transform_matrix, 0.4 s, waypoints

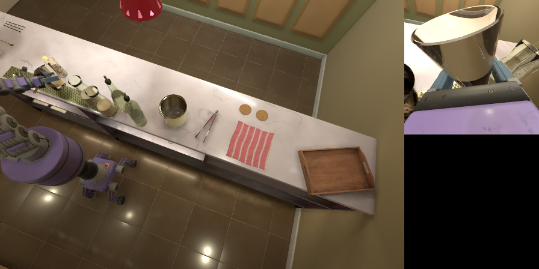R 520 105 214, 69 -65 -30, -42 -71 56, 81. Base. Camera -87 -975 1339, 34 2 -94, 20 -98 5
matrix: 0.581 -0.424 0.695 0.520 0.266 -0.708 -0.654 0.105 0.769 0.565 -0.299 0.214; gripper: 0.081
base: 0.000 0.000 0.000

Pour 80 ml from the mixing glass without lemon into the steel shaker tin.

matrix: 0.675 -0.246 0.696 0.506 0.456 -0.602 -0.655 0.137 0.580 0.759 -0.294 0.224; gripper: 0.071
